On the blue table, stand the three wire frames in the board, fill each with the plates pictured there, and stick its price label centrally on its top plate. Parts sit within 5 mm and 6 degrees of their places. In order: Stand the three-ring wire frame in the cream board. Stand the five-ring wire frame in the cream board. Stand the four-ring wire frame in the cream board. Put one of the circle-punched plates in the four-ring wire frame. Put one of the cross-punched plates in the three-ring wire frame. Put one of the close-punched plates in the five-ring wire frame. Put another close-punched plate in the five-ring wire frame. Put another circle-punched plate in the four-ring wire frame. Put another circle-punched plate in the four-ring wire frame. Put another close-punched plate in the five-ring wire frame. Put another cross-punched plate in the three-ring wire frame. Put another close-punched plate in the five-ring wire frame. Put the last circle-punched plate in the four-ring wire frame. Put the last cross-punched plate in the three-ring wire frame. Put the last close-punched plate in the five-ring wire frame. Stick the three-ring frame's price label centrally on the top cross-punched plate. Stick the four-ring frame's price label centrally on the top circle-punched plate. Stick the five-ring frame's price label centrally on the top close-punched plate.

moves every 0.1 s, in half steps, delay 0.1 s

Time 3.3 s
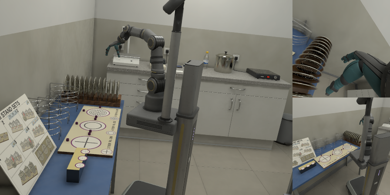C517 R451584782500600500406500535081t513490603i518589604m503590605e522548713

hold
E490503
E466510
E437518
E418523
E420522
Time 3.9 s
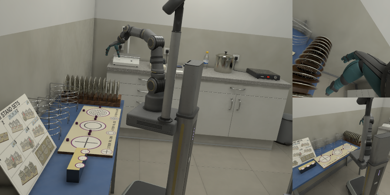C517 R451584782500600500406500535081t513490603i518589604m503590605e522548713

E443516
hold
hold
hold
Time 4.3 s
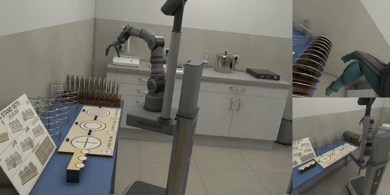C517 R451584782500600500406500535081t513490603i518589604m503590605e522548713

hold
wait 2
R498498501
R498490501e500490500
R500472500e500472500
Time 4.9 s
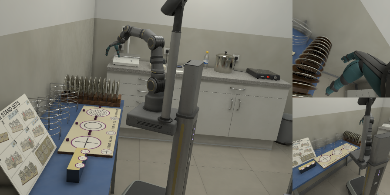C517 R451584782500600500406500535081t513490603i518589604m503590605e522548713

R500456500e500456500
R501446502e500446500
R498450501e500446500
R498464501e500460500
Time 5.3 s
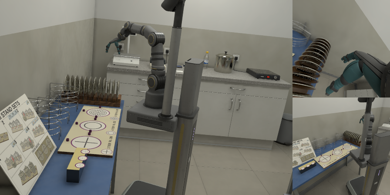C517 R451578782500600500406500535081t513490603i518589604m503590605e522542713

hold
hold
hold
R497500499
R485508488496498497500t500506501i500494501m500494500
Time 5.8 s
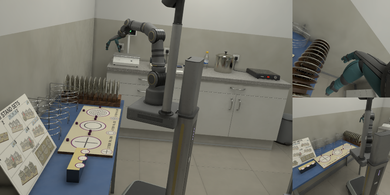C517 R451574782500600500406500535081t513490603i518589604m503590605e522537713

R467518472495496494500t500511501i500489501m500488500
R445530450491492491500t500511501i500488501m500488500
R429538433489490488500t500512500i500489500m500488500
R416546415488488486500t500511500i500489500m500488500
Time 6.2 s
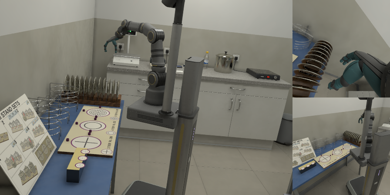C517 R445577777503600497406504533064t513501605i518577606m503578605e521538713

R409552403489488483500t500512500i500490500m500488500
R403558390492488484500t500512500i500489500m500488500
R400560381492488484500t500511500i500488500m500488500
R397564371494486485500t500510500i500487500m500488500
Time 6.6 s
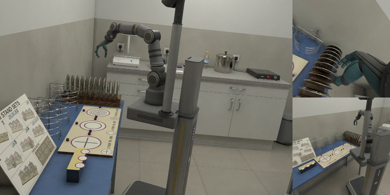C517 R431586761512599492404514526036t513515605i518563606m503563605e515539714

R397566362496486488500t500510500i500493500m500495500
R398568355498488492500t500504500i500495500m500496500
R402568350499488494500t500502500m500499500
R407568346501488497500t501505498i500495498m500496499
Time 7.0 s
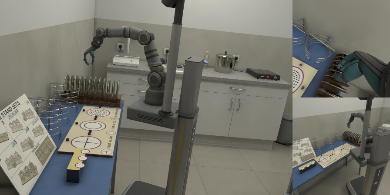C517 R415596739520598491404521518017t513524605i518553606m503554606e506542714

R410566344502490499500t500502500i500500499m500499500
R415566344504490503500i500501500
R421564343505492506500
R426564344506492511500
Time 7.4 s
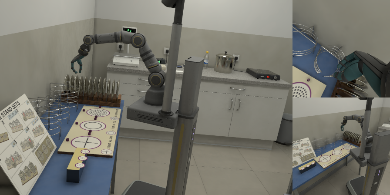C517 R400607714522597493403522513014t513526605i518552605m503553605e495547710

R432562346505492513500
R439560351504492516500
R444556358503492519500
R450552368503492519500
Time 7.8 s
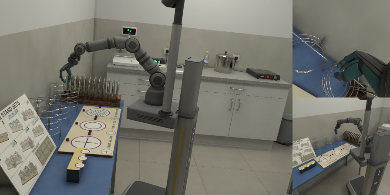C517 R389617689516599497402516509014t513526605i518553605m503553605e486553702

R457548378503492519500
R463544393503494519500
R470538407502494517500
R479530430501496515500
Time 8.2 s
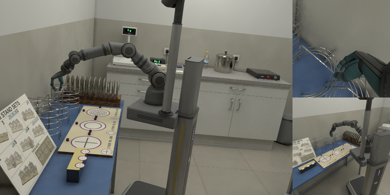C517 R382625669506600499400506506014t513526605i518553605m503553605e480560692

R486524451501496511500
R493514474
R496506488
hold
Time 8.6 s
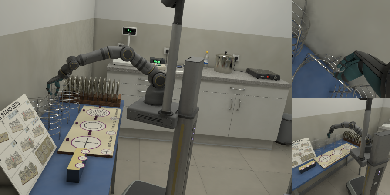C517 R379629661500600500400500504014t513526605i518553605m503553605e479564686

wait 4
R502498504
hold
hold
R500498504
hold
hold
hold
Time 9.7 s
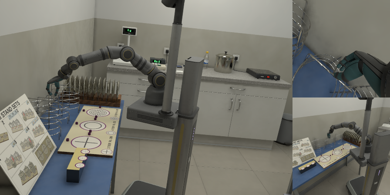C517 R379629661500600500400500504014t513526605i518553605m503553605e478565686

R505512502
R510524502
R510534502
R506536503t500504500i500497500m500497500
